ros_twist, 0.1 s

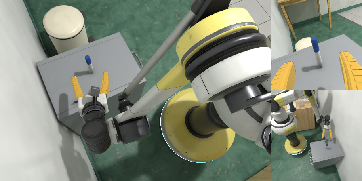R 556 249 749, 59 -66 -47, -74 -67 0, 89. Camera 322 446 1422, 9 -33 -94, -86 -50 9

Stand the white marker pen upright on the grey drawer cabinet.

twist: {linear: {x: -0.009, y: 0.015, z: 0.022}, angular: {x: 0.00, y: 0.00, z: 0.00}}
gripper: {position: 0.089}
